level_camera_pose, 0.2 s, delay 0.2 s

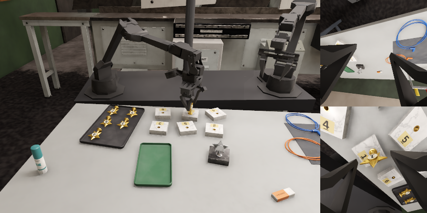R 123 460 839, -2 100 0, -46 0 -89, 66. L 461 365 907, -22 93 -31, 82 0 -57, 66. Camera 526, 0 49 87, 100 0 0
R531615460498600500454500411066 L615591477478593469582500443066

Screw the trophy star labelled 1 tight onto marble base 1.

R531614459498600500473499404066
